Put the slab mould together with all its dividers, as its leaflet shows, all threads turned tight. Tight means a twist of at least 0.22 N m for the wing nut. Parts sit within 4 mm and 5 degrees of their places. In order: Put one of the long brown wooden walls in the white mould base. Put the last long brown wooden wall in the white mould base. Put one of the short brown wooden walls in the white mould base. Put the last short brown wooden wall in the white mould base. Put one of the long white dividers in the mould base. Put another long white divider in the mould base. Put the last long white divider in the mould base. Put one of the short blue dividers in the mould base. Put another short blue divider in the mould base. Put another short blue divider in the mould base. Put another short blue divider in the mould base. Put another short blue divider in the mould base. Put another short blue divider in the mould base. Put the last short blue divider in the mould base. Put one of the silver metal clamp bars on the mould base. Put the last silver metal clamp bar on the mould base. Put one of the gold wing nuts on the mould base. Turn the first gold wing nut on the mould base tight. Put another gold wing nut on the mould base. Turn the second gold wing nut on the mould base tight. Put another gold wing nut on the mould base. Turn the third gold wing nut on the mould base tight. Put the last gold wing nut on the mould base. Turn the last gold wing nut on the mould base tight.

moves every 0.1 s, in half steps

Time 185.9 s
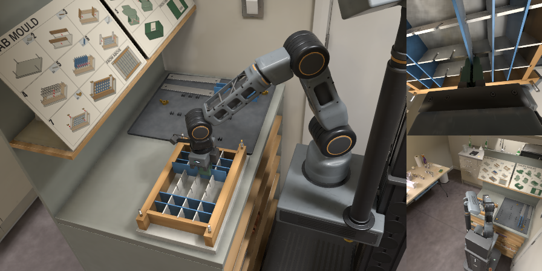C542 R482727454501600501533499594003e555633464

R500538500
R500520500
R500508500
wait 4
R500500500
hold
hold
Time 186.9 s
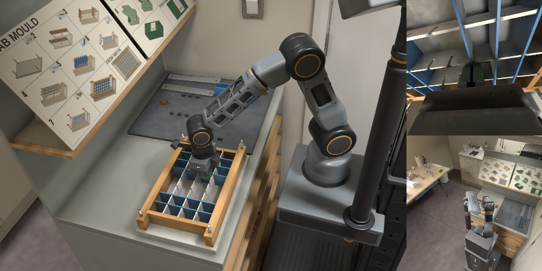C542 R482730454501600501533499594003e552634464

hold
R500500500500500500511
hold
hold
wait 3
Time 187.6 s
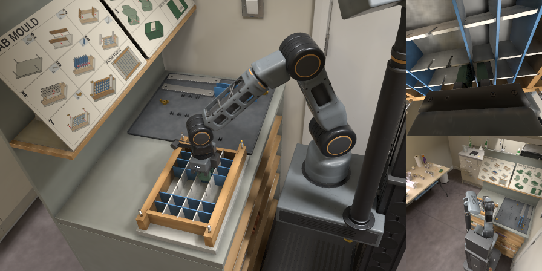C542 R482730454501600501533499594014e552634464

hold
hold
hold
R500472500
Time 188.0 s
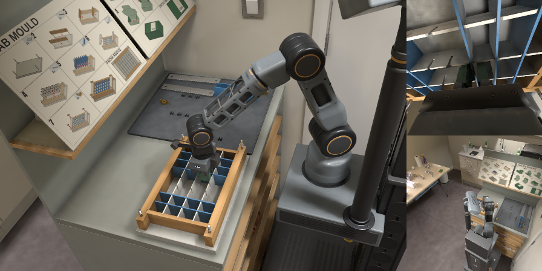C542 R482731454501600501533499594014e552634464

R501444506
R508438531
R514450562
R518474587
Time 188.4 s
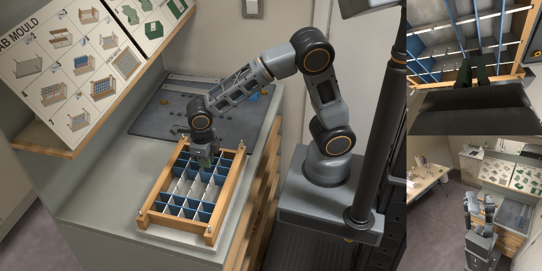C542 R483719461500600500533499594014e560631467

R521496598
R522506602
R522508602
R522508604
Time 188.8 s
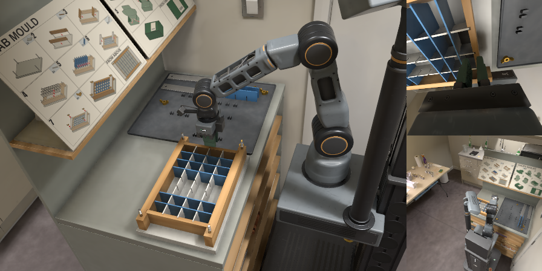C542 R488719483501600500534500594014e563630471

R522510604
R524510606
R522508606
R522508604
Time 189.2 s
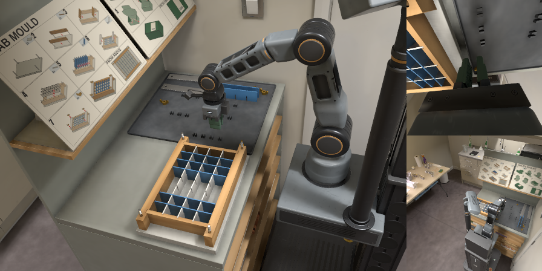C542 R493720503501600500534500594014e563631476

R522508602
R522508604
R522508604
R522508606
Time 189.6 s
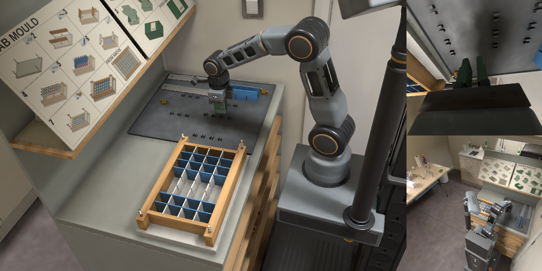C542 R498722526501600499533500594014e559633484

R522508604
R522510604
R522510604
R522508606
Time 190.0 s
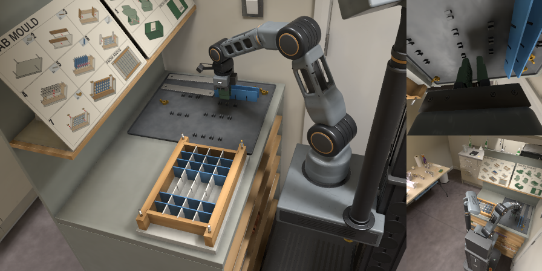C542 R503723549501600499533500594014e556637495

R520508602
R517514581
R512516558
R506512531
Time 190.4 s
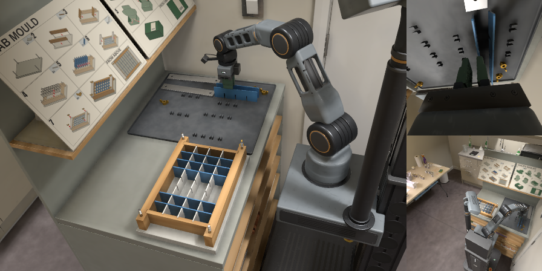C542 R507726569501600499534500594014e554644506

R501504510
hold
hold
hold
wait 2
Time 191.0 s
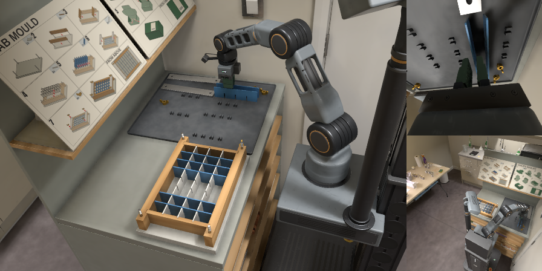C542 R507727571501600500533500594014e553644507

R500506500
R500514498
R500528500
R500538500
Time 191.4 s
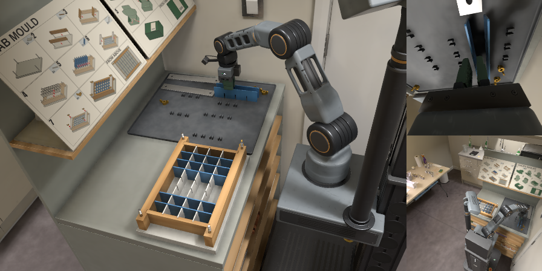C542 R507729571501600500533500594014e553645508

R500534500
R500524500
hold
hold
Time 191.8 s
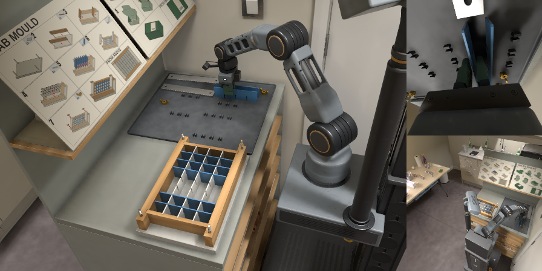C542 R507735571501600500533500594014e552646509

R500500500500502500487
hold
hold
hold
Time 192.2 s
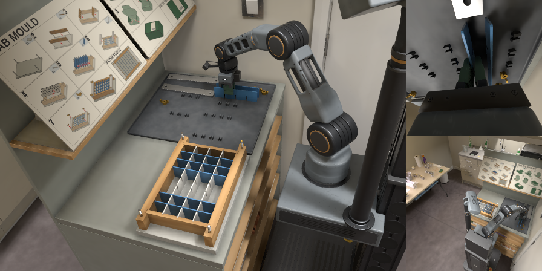C542 R507736571501600500534500594003e552646509

hold
hold
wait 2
R499470496
R496440487
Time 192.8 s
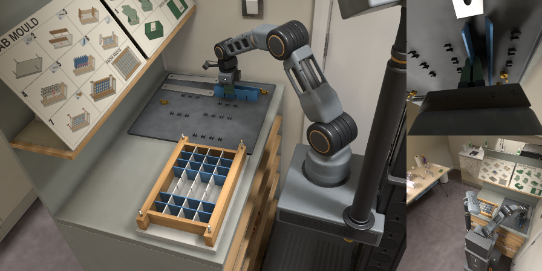C542 R507733570501600500534500594003e552646508

R490420468
R483418449
R477430430
R473446416
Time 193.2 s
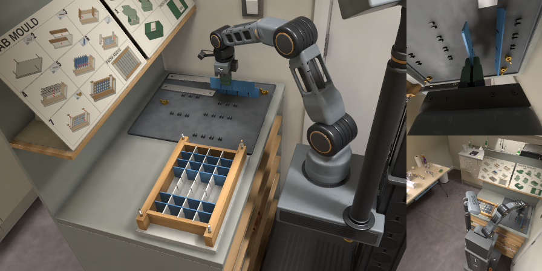C542 R505718562501600500534499594003e556639498

R468462407
R467474403
R467484403
R467490401
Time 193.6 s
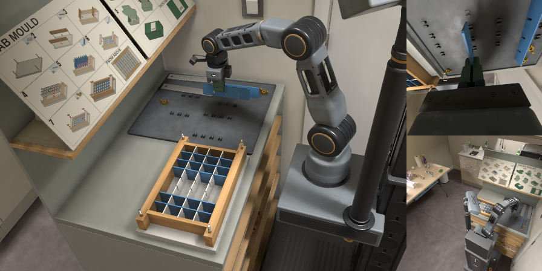C542 R497710539501600501534499594003e559634487

R467494399
R467496399
R467496401
R465498398
